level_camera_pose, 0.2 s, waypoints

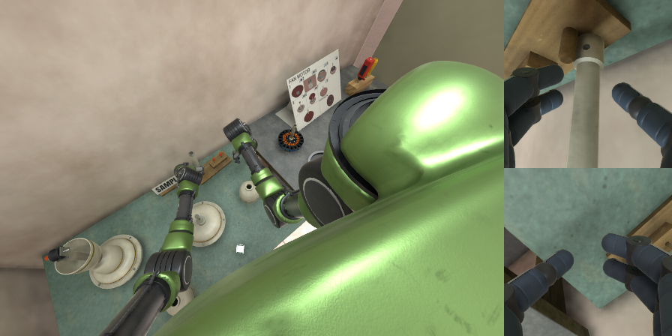R -46 819 502, -23 97 1, -97 -22 -13, 23, tips 0 -21 146, 12 20 147, -12 20 147. L -292 865 476, 10 81 58, -98 0 18, 39, tips 0 29 145, 12 -28 147, -12 -28 147. Base. Camera 951, 0 87 48, 100 0 0
R489705376477597501403478487023t500500500i500500500m500500500 L427716369510581558402500518039t500500500i500500500m500500500 B500500500

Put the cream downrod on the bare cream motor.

R489705376477597501403478487024i500501500m500501500 L428716374510581558402500518030t500496500i500504500m500504500
